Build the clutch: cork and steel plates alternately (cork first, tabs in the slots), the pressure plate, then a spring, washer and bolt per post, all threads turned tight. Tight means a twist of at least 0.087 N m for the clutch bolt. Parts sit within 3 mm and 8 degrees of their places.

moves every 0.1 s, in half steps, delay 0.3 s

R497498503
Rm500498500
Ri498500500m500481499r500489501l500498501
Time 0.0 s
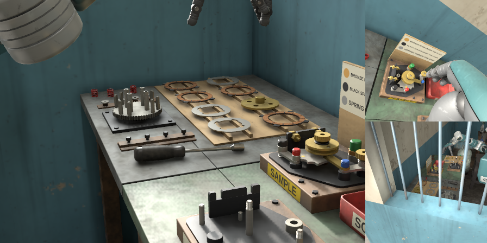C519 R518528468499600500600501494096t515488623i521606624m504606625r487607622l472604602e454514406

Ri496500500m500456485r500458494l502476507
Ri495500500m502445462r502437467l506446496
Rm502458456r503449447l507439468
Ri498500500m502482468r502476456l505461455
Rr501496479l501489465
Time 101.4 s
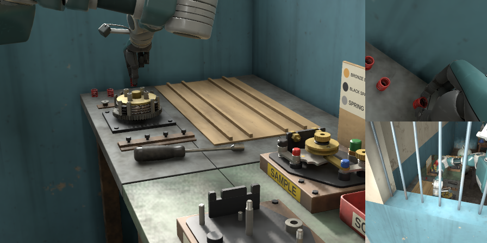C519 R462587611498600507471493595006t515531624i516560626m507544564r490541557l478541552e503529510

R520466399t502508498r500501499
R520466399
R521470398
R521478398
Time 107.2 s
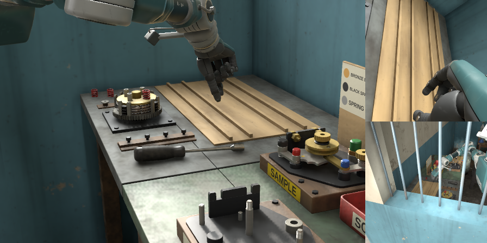C519 R522579530526596493528500596016t515526625i515569626m506543574r490540566l478539559e470511439

R584506459495532483500
R590508457497532484500e522502515
R590512457496528487500e524502518
R586514458498520489500e526502520
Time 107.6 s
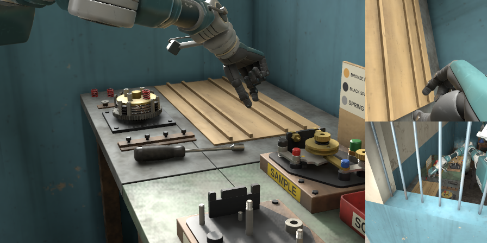C519 R540581522535592482551497586016t515526625i515569626m506543574r490540566l478539559e473512441

R563522468498512491500e519508518
R535528482499504496500
R510524493
hold
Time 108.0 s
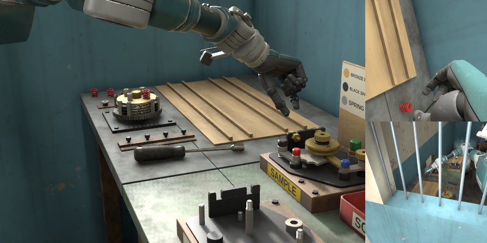C519 R559584512538588474565494576016t515526625i515569626m506543574r490540566l478539559e478513445

hold
hold
hold
hold
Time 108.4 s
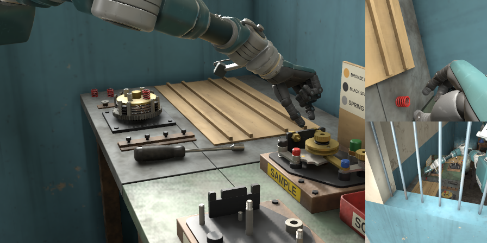C519 R562587510539588473566494575016t515526625i515569626m506543574r490540566l478539559e479514446

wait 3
R496512504
R494526505
R494532503
R496530501
R497522500
